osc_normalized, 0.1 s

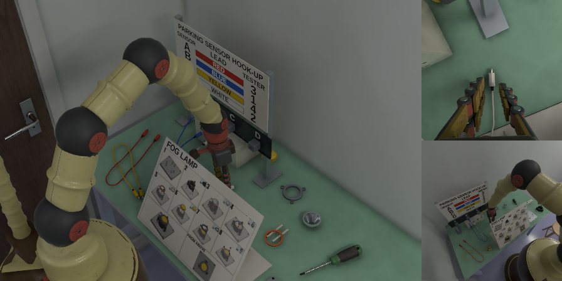R 608 90 47, 10 -4 -99, -36 -93 0, 26. Camera -228 -933 1496, 44 57 -69, 77 -64 -4

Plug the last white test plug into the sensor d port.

[0.000, -0.001, -0.034, -0.001, 0.001, -0.004, 0.60]
